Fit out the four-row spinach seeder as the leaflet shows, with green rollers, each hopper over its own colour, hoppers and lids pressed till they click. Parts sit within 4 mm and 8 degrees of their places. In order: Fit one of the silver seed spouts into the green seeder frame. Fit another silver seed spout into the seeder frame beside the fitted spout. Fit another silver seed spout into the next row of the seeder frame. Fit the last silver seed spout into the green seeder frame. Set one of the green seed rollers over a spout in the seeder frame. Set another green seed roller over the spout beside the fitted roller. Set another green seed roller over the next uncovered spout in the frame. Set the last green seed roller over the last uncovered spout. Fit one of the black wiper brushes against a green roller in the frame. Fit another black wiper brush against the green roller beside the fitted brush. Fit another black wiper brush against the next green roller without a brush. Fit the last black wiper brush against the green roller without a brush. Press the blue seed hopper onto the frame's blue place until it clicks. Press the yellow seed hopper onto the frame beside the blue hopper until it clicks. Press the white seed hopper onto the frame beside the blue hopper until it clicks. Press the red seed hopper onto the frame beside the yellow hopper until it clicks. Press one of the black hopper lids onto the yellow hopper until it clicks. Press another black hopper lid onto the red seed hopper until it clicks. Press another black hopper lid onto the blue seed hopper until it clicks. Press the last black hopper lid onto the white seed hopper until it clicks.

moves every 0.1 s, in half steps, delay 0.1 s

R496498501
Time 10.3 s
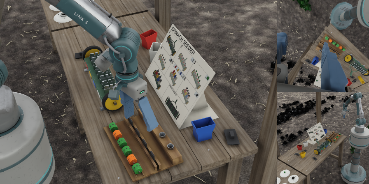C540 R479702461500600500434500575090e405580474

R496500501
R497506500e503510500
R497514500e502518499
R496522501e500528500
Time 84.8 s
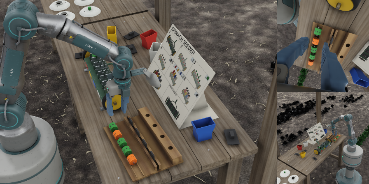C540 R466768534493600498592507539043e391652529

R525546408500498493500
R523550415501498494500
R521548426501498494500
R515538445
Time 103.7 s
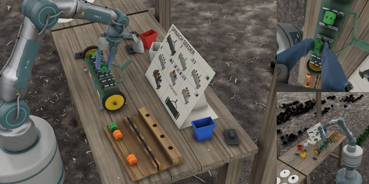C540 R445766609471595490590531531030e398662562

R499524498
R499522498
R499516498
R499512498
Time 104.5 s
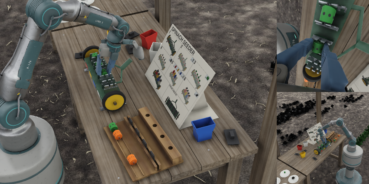C540 R445774609471595490590531530030e400664564

R499500498500500500512
hold
hold
hold
hold
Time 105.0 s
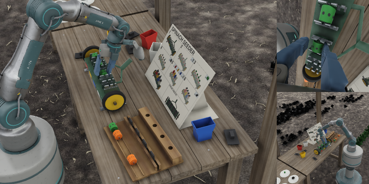C540 R445775609471595490590531530043e400665564

hold
hold
hold
R503486500
R510470503
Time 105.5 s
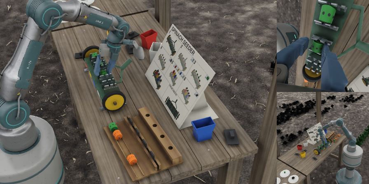C540 R445774609471595490590531530043e400664564

R512450503
R510438497
R509440469501498494500
R511452436503498490500
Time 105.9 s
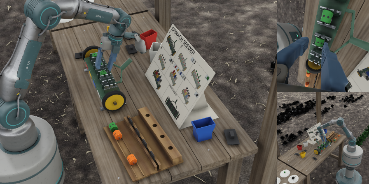C540 R447764609471595490590530530043e399663562

R514470409505498489500
R515486398503496490500
R517498394503496490500
R516502395503496488500
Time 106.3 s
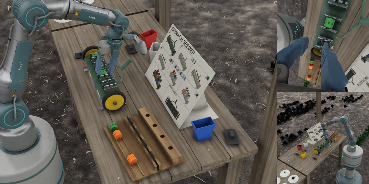C540 R450759590479597492592523533043e392656551

R516510395503496488500
R515520398503496488500
R515532401503496488500
R513544405503496488500
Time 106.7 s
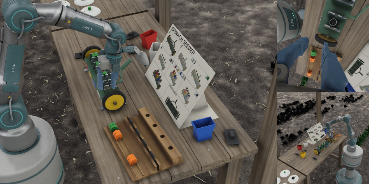C540 R454763568487599496592513536043e386652540

R513556412502496489500
R513564419502496489500
R510564429502498489500
R508560435503498490500
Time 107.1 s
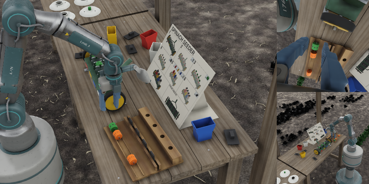C540 R457775549495600499592505539043e387651535

R506546454501498492500
R503530470501498494500
R501512487
hold
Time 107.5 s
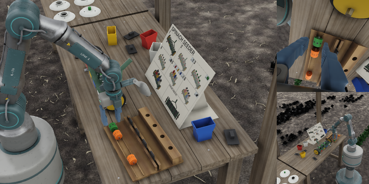C540 R458784540499600501591500541043e391653532

R497498500
hold
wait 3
R497496502
hold
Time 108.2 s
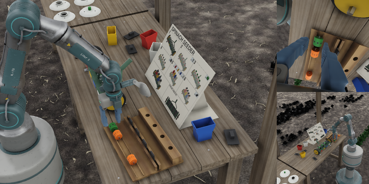C540 R458784540500600500591500541043e392653531

hold
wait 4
R497512500
R497526500
R497534500
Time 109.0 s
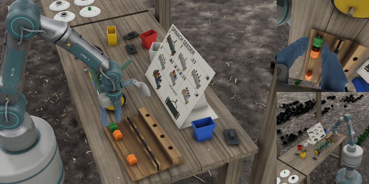C540 R458784540500600500591500541043e392653532

R496534501
R494528499
R493516497
R493506497
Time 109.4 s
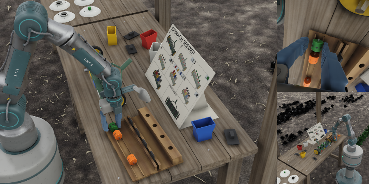C540 R458793540499600500591500541043e397655532

hold
hold
hold
R498498501500500500485
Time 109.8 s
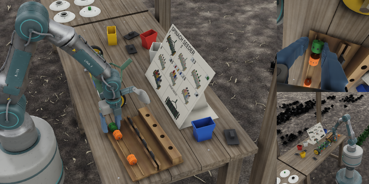C540 R457794540500600500591500541043e398655532

hold
hold
R497496500
hold
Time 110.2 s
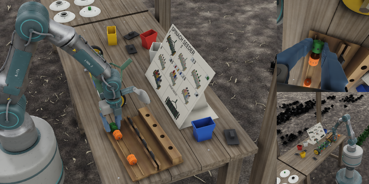C540 R457794540499600500591500541031e398656532

hold
R497498500499502498495
hold
hold
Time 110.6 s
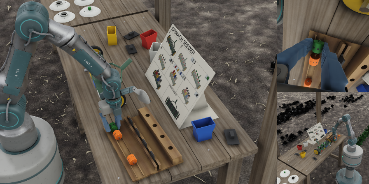C540 R457794540500600500592500540031e398655532

R498484501
R498466501
R497440500
R496420505501500502500
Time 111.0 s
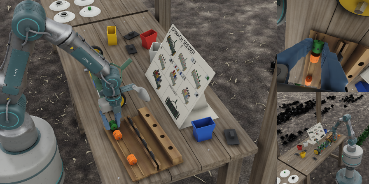C540 R457789540500600500592500540031e395654532

R492416530499500506500
R490424559495502511500
R487434578493504515500
R487438585494504516500
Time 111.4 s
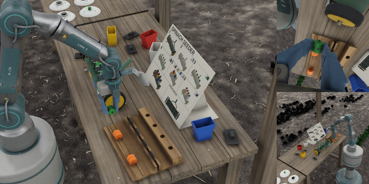C540 R456773548495600497592505539031e386651533

R485448592494504516500
R483456596494506516500
R483468600494506516500
R485482602497504517500
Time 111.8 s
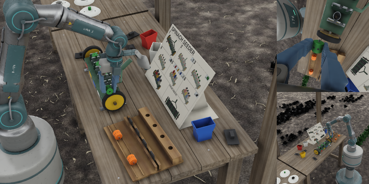C540 R454762568484598493592518534031e387652539

R484502595497504517500
R485520582498504514500
R490526559498504511500
R493522535
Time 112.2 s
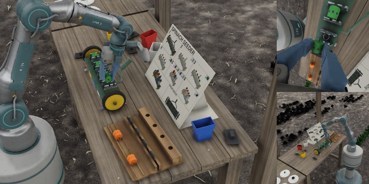C540 R451764587473596490590529531031e395657550

R496512515500502503500
hold
hold
hold
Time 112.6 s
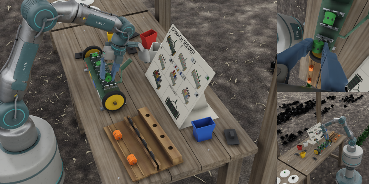C540 R451766590471595490590531530031e398659553

hold
hold
R498498497
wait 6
R497508500
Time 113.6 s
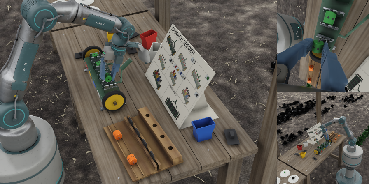C540 R451766590471595490590531530031e398659553

R497518500
R498524501
R498522501
R497520500
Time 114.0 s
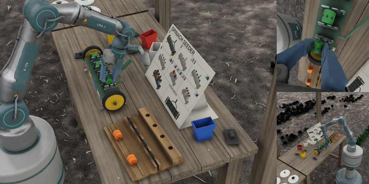C540 R451770590471595490590531530031e400660554

R499516498
R499514498
R499510498
R497504500
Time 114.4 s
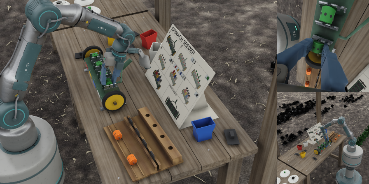C540 R451774590471595490590531530031e401662555

hold
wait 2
R499498498500500500511
hold
hold
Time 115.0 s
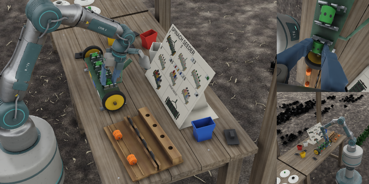C540 R451774590470595490590531530031e402662555

hold
hold
hold
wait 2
R504486502
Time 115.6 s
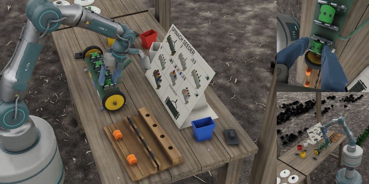C540 R451775590470595490590531530042e402662555

R510472503
R512452503
R512438496
R520444466502498496500
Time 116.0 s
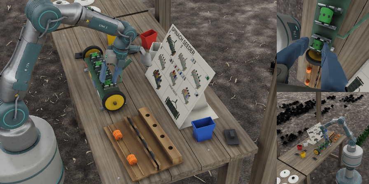C540 R453769591470595490590531530042e401661555

R530462432503498493500
R538484409503498490500
R542500401503498490500
R543512398503496490500
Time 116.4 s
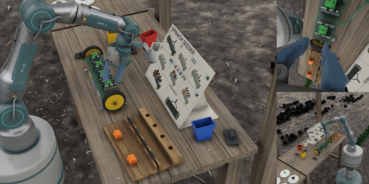C540 R459761578475596491591527532042e398658547

R543518398501496492500
R543520398501498492500
R541520399503498490500
R543520398502496489500
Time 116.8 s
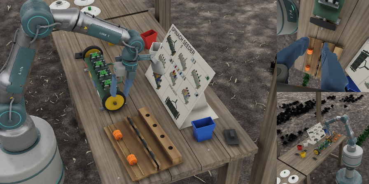C540 R468765557480598493592521534042e400657539

R543520398502496489500
R542520401500498490500
R542520401501498492500
R544520400503498490500
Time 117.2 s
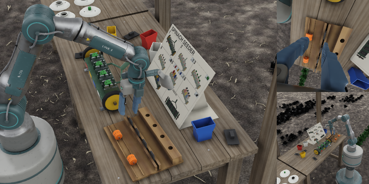C540 R478769535487599496592514536042e404658531

R543518398502498489500
R541518399502496489500
R540518402503496490500
R540524408501498492500
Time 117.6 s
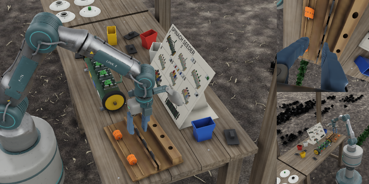C540 R487774513494600498592506539042e409661522

R535526416501498492500
R526524440500498493500
R515518462501500494500
R504508485
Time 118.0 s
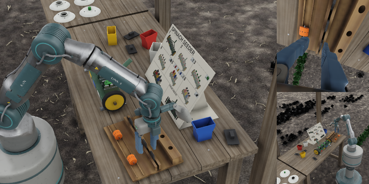C540 R495780496499600500592501540042e416667514

R499500496499500498500
hold
hold
hold
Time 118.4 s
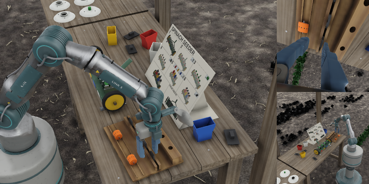C540 R495781494500600500592500540042e416667513

hold
R497496502
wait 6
R497508502500500500476
R497520502
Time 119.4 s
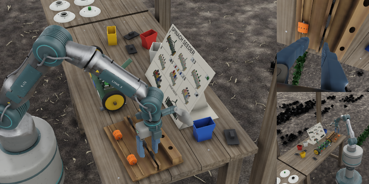C540 R495781494500600500592500540042e416667513

R497530502
R498530501
R496524501
R492514499
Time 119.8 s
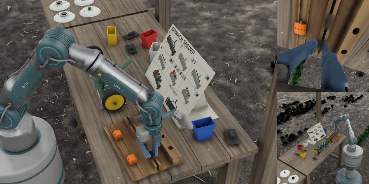C540 R496787494500600500592500540018e419669512

R493504497
hold
hold
hold
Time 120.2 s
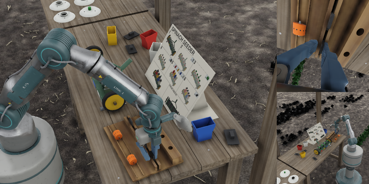C540 R495789494500600500592500540018e419670512

R497498500500500500482
hold
hold
hold
hold
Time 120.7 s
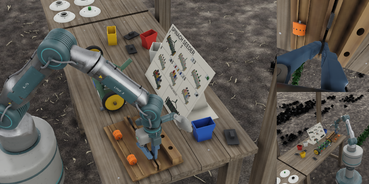C540 R495789494500600500592500540005e419670512

hold
hold
hold
R497484502
R497468502
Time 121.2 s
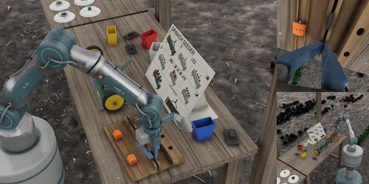C540 R495789494500600500592500540005e419670512

R497440500
R495420506
R482422537
R470438571500502500500
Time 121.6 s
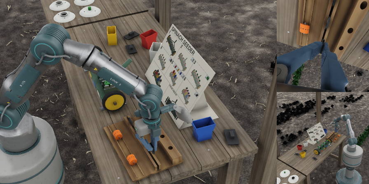C540 R494776495500600500592500540005e415666513

R462452591
R458460596
R455468599503502500500
R456476600
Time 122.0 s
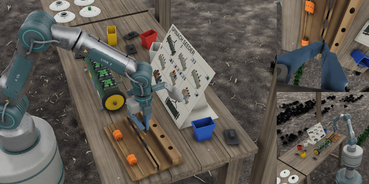C540 R487767515500600499592500539005e404659522

R456482603
R457486605
R454488604502502499500
R454488604
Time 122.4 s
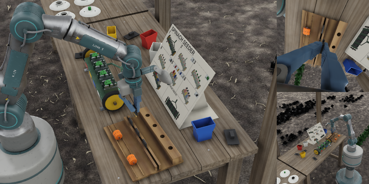C540 R478763537501600500592499538005e396654529

R454488604503502500500
R457488605501502502500
R457488605
R457488605503502500500
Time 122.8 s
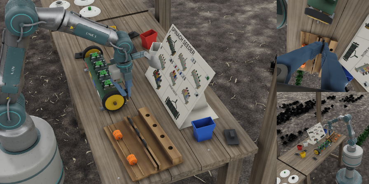C540 R469761559501600499593499537005e389652535

R456488603
R456488603503502500500
R454488604
R455488606
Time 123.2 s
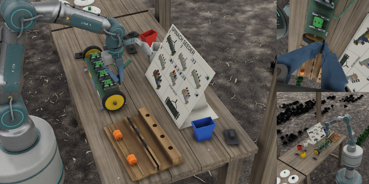C540 R461759581501600500593499536005e385651541

R457488605502502499500
R457490605
R457490605
R457490602501502502500
